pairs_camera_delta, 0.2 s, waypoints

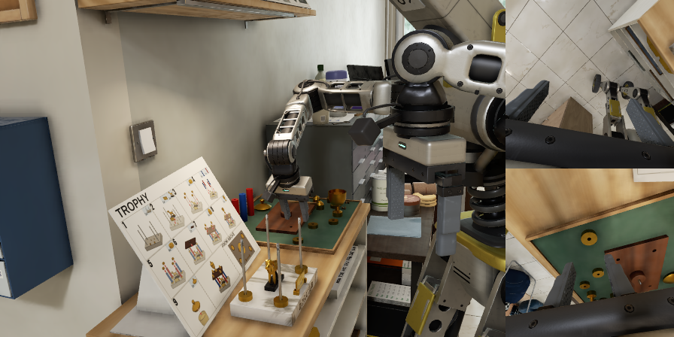R 118 127 1237, 23 80 55, -89 -6 46, 42. L 210 73 579, 6 97 25, -18 -24 96, 110. Base. Camera 535, -6 -97 -25

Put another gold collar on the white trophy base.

R: position x=+1 y=+11 z=+10 rotation rx=+0.0 ry=-0.4 rz=+0.0 | L: position x=+0 y=+0 z=+0 | base forward=+0 left=+0 turn_left=+0.0
